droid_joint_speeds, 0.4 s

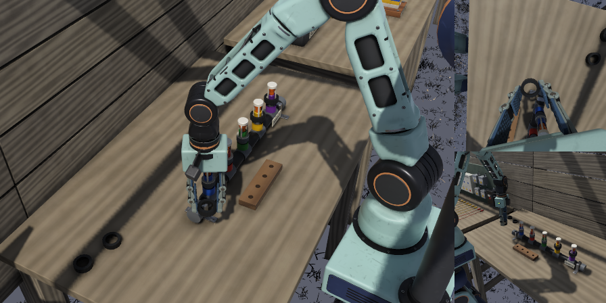R joints 8 21 25 122 -14 39 -96, 418 100 136, 1 1 -100, 84 54 1, 44. Torso joints 416. Base. Camera -74 765 1004, 41 -63 -65, -84 -54 -1

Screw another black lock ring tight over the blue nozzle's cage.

[0.72, 0.02, 0.41, -0.38, -0.09, 0.46, -2.24, 0.72, 0.000, 0.000, 0.000, 0.000]
